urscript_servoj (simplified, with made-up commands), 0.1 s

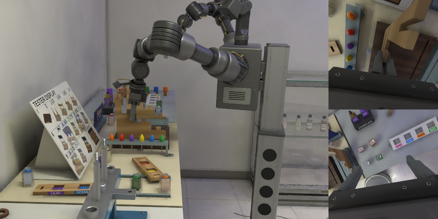R joints 155 42 -122 129 -69 20 -7, 458 -290 332, 42 0 -91, 0 -100 0, 110. L joints 126 54 -126 126 -67 5 -8, 460 350 130, 17 -5 -98, 23 -97 9, 6. Torso joints 712. Base. Camera -14 1766 529, 23 -95 -24, -97 -24 2
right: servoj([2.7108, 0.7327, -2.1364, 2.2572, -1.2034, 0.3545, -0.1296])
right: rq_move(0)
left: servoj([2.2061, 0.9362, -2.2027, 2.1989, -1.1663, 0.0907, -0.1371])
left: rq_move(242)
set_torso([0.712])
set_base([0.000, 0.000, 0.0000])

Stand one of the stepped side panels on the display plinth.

left: servoj([2.2049, 0.9409, -2.2047, 2.1952, -1.1681, 0.0914, -0.1452])
left: rq_move(255)
